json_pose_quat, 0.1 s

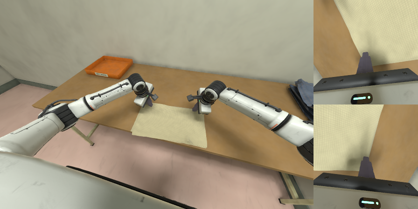R 616 -103 830, 37 7 -93, 91 16 38, 0. L 582 180 831, 37 -9 -93, -90 21 -38, 0. Base. Head 15 48. Camera 146 20 1344, 65 17 -74, 26 -97 0
{"right": {"position": [0.616, -0.103, 0.830], "rotation": [0.120, 0.629, 0.753, 0.150], "gripper": 0.000}, "left": {"position": [0.582, 0.180, 0.831], "rotation": [0.119, -0.608, 0.770, -0.150], "gripper": 0.000}, "base": [0.000, 0.000, 0.000], "head": [0.262, 0.836]}

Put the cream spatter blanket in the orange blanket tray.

{"right": {"position": [0.610, -0.100, 0.837], "rotation": [0.111, 0.669, 0.719, 0.154], "gripper": 0.015}, "left": {"position": [0.581, 0.177, 0.838], "rotation": [0.113, -0.577, 0.797, -0.138], "gripper": 0.015}, "head": [0.260, 0.836]}
